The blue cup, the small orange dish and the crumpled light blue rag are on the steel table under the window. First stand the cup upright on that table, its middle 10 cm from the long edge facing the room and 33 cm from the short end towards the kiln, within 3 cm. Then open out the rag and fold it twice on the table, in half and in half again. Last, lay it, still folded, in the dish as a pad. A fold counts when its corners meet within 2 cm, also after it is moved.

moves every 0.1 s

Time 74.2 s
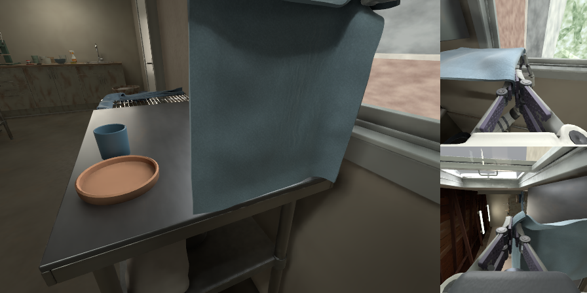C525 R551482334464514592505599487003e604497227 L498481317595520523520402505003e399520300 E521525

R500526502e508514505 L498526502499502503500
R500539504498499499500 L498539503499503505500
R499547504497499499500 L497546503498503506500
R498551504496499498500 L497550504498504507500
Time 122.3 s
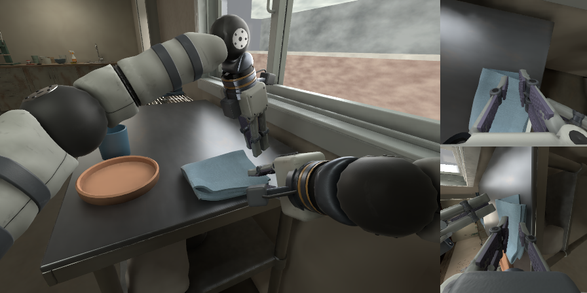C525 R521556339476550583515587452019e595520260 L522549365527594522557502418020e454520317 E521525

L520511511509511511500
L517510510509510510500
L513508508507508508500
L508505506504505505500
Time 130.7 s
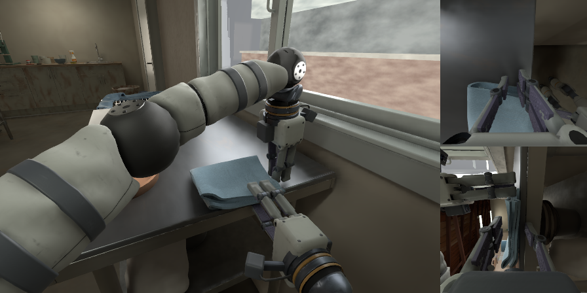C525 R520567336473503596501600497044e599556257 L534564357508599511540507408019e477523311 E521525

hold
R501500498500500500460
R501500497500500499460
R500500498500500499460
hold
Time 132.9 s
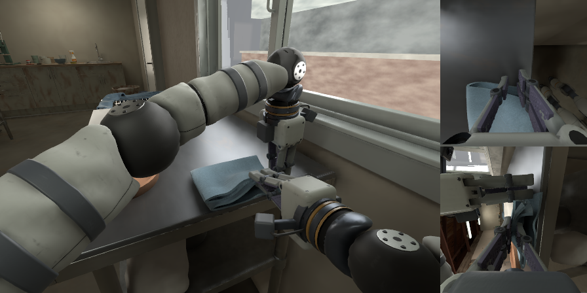C525 R522556339469520593508598482007e601537258 L534564357508599511540506408019e477523311 E521525

R506504505503494491500
R506505505503494491500
R505507504502496496500
R503510502500498503500
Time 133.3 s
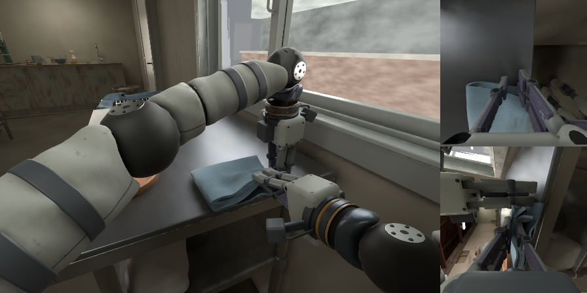C525 R524558341464520591519597486007e603536255 L534564357508599511540507408019e477523311 E521525

R501512500499500507500
R500511500499501508500
R500507500
R500503500500501502500
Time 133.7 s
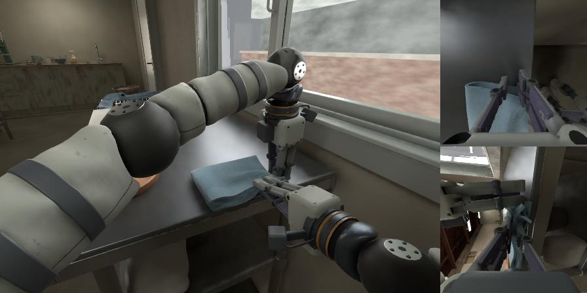C525 R524562341462518591511598485007e603543255 L534564357508599511540506408019e477523311 E521525

hold
hold
hold
R499498502500500500518
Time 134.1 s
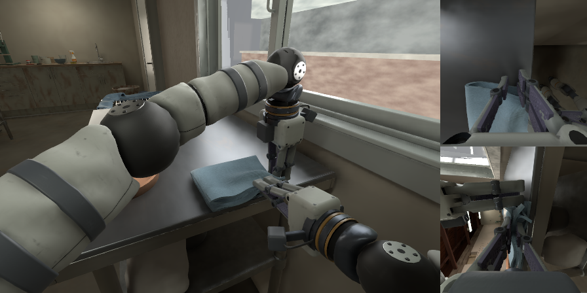C525 R524562341463517591510598485007e603543255 L534564357508599511540507408019e477523311 E521525

R498495503
R499495503500499501500
R500498500
R503501493500500501500
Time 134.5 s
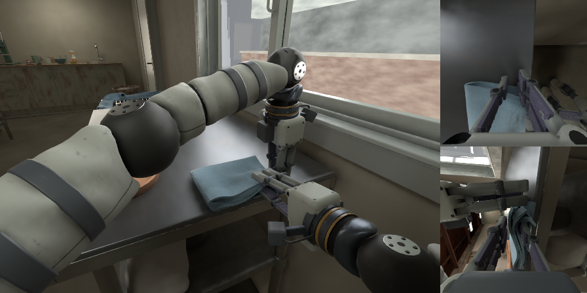C525 R524561341462517591509599486025e603542255 L534564357508599511540507408019e477523311 E521525

R505502487501501502500
R508502483501501503500
R508504482501501503500 L500500501
R509506483503502503500 L501495502
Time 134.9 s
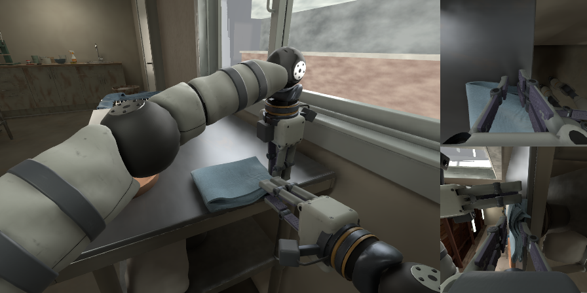C525 R527562334463514592505599487025e607545250 L533564358508599511540506408020e477523311 E521525

R509510483505503503500e507527484 L502489503501500499500
R509512484506503503500 L501482503503500497500
R507511486506503502500 L498478503506500495500
R504507491 L495480503507500495500
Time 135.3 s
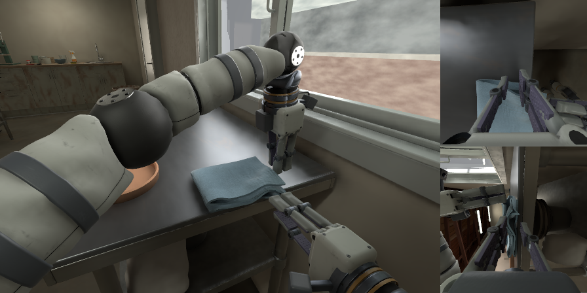C525 R530567328466506594502600495025e609556244 L533556359513598516540510409020e475520311 E521525

R501503497 L495484502506500495500
L497490500
L499497500
L500500500500500500500
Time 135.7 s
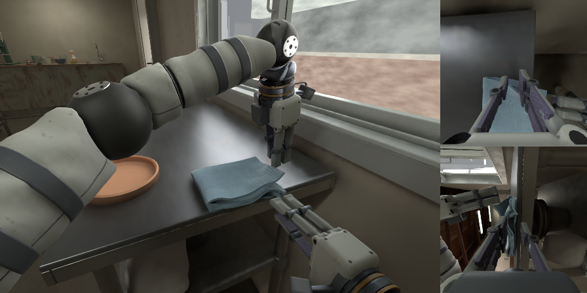C525 R530567328467505594502600495025e609557243 L532553359516597520540512409020e469518313 E521525

hold
hold
hold
R500500500500500501524 L502495501503500497500
L502489502506500495500
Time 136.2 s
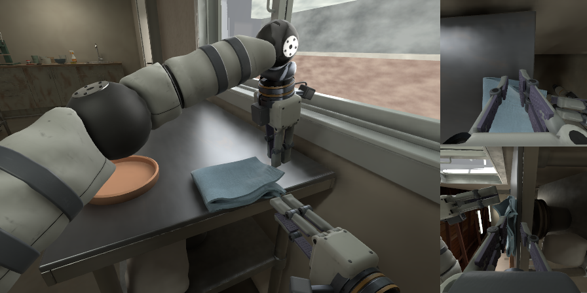C525 R530567328467505594501600495025e609557243 L533552359518596522541513410020e467518313 E521525

L492482501
L480479498500500500500
L468485493495500504500
R500499500 L460494489491500507500
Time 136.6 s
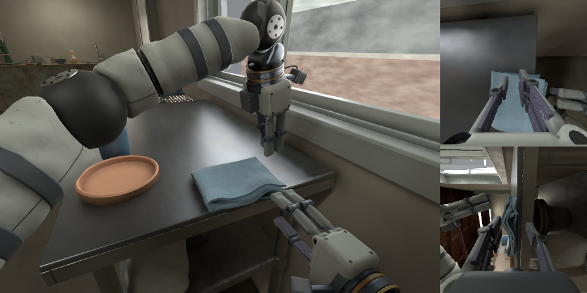C525 R530567328466505594501600495049e609557243 L526545358519595523541514410020e460515315 E521525

R500492503500501500500 L455504486488500509500
R500483507501502500500 L455511485487500510500e476499502
R499479508 L463520487489500509500e477499501
R499480507501501500500 L472526490491500507500e482502502
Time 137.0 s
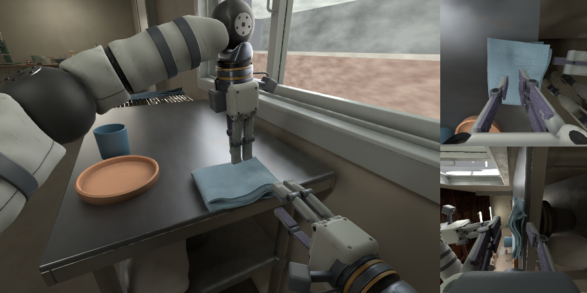C525 R530561330468504595501600496049e609554245 L508549353507599509540505408020e450514316 E521525

R500487504501501500500 L484528493493500505500
R500495502 L492525496496500503500
L497519498
L499513499
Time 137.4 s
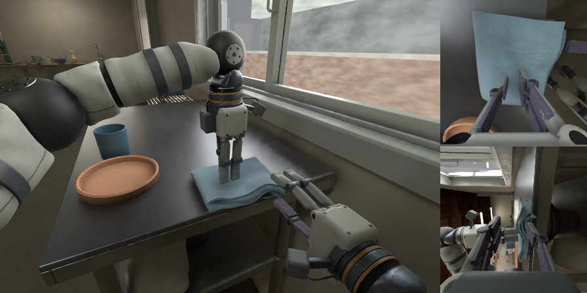C525 R530558331469504595501600496049e608552247 L504559351502600503540502408020e446518317 E521525

L500507500
hold
hold
hold
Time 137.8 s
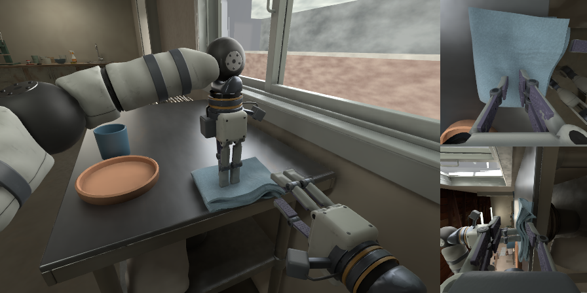C525 R530558331469504595501600497049e608552247 L504561351502600503540502408020e445519317 E521525

R497500506
R494500512
R492500516
R493500516
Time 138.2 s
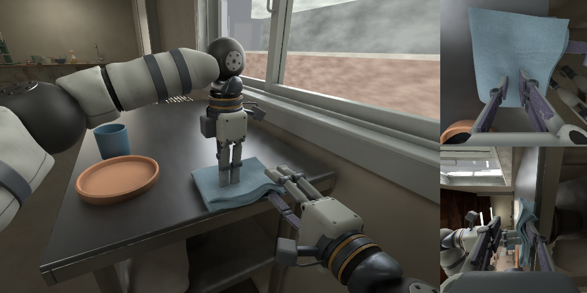C525 R528558336469504595501600496049e606552250 L504561351502600503540502408020e445519317 E521525

R494499515 L500500500
R496498514
R502496512
R508494509
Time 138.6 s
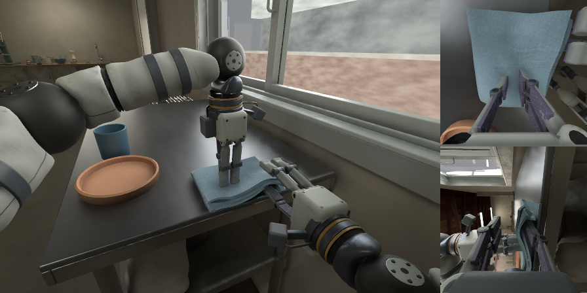C525 R527557342469504595501600497049e604551253 L504561351502600503540502408020e445519317 E521525

R513495508
R515498508
R516501509
R517503509
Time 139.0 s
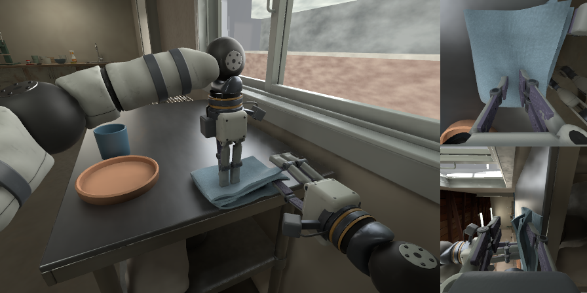C525 R533557345469504595501600496049e606549251 L504561351502600503540502408020e445519317 E521525

R518505509
R517506507
R517505504
R516504500
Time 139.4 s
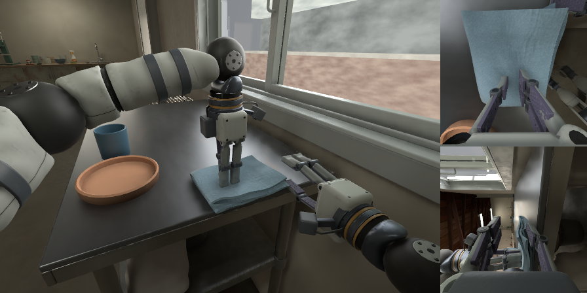C525 R541559347469504595501600497049e609550247 L504561351502600503540502408020e445519317 E521525

R515502495
R511501491
R507500493
hold
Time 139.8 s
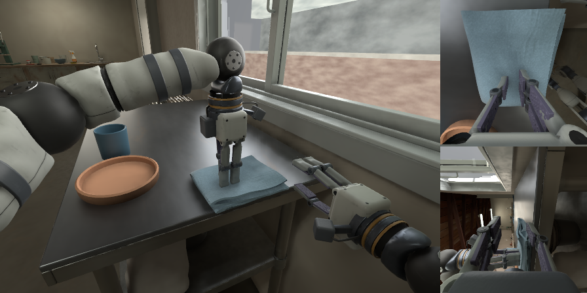C525 R544559344469504595501600497049e611550243 L504561351502600503540502408020e445519317 E521525

R500500500
hold
hold
L501490501
L505480502
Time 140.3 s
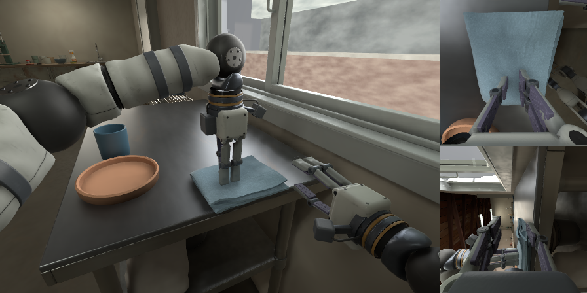C525 R544559344469504595501600496049e611550243 L504558352502600503540502408020e446518317 E521525

L516472504503500496500
L526472506506501493500
L527476507507500493500
L523482506506500495500
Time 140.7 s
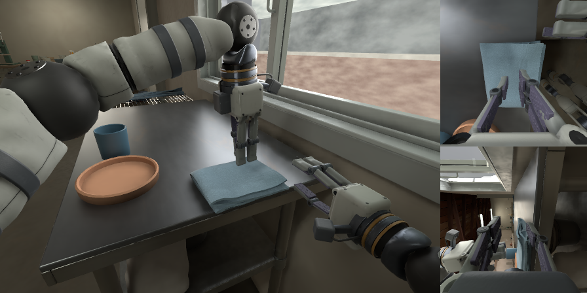C525 R544559344469504595501600497049e611550243 L513548354510599509540505408020e453513315 E521525

L513490503503500497500
hold
L500499501501500499500
hold
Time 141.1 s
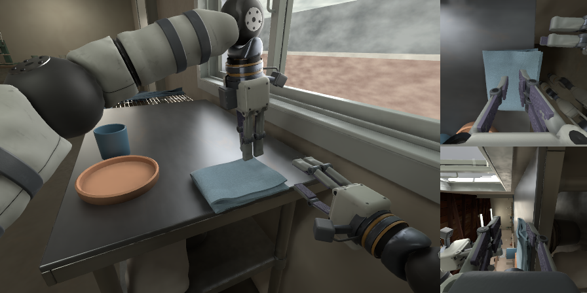C525 R544559344469504595501600496049e611550243 L516546354512599512540506408020e455512314 E521525

L500500500
hold
R502500495500500500514 L497505498498500502530
R504501486500501500500 L493514496496500504500
R506503478500502500500 L490522493494500507500
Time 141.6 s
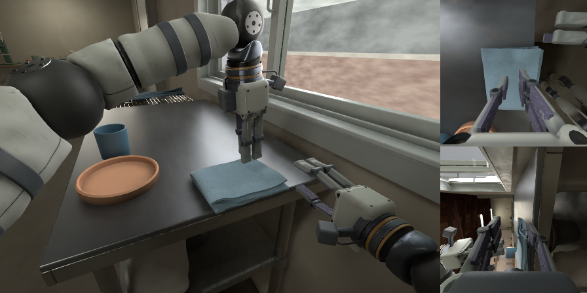C525 R545559342469504595501600497049e612550241 L514548353510599509540505408020e454513315 E521525

R504505475500502500500 L489526492493500508500
R499507476500502500500e505510487 L490524493494500506500
R491510479500503500500 L494519496496500503500
R484511483500503500500 L497515498
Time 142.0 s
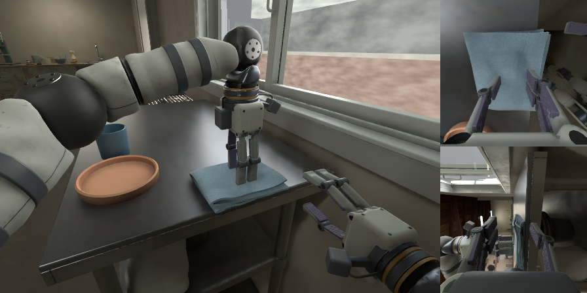C525 R545562332473504596501600496063e614553236 L510557351502600502539501408050e454517316 E521525

R479512485501502500500 L499513499
R479512487500502500500 L499510500
R481511489500502500500 L500505500500502500500
R487507492500502500500 L500502500500504501500
